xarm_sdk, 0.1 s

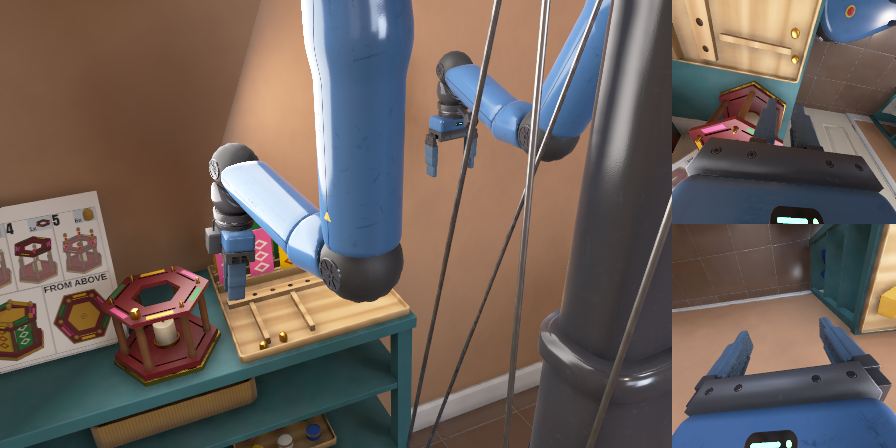R 554 -263 1004, 0 0 -100, 0 100 0, 94. L 389 311 944, 1 14 -99, -100 5 0, 23. Base. Camera -410 458 1450, 82 -36 -44, -42 -91 -5
right.set_servo_cartesian([553.5, -262.8, 1004.5, -179.9, -0.1, -180.0])
right.set_gripper_position(850)
left.set_servo_cartesian([389.3, 311.0, 944.2, 179.9, 8.0, -92.9])
left.set_gripper_position(208)
base.move(0.0, 0.0, 0.0)

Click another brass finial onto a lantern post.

right.set_servo_cartesian([553.2, -263.3, 1004.2, -180.0, 0.0, -180.0])
left.set_servo_cartesian([385.5, 265.7, 916.9, 179.9, 9.1, -92.9])
base.move(0.1, 0.1, 0.0)
